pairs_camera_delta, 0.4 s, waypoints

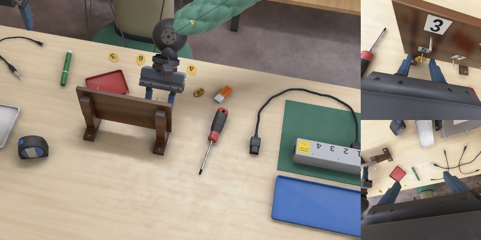R -407 -233 1154, -2 53 85, -97 -20 11, 110. L -60 -12 1297, -16 96 23, -98 -19 10, 44. Camera 2040, 2 -53 -85

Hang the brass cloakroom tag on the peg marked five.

R: position x=+0 y=+0 z=+0 rotation rx=-0.1 ry=+0.0 rz=+0.0 | L: position x=+10 y=-48 z=+14
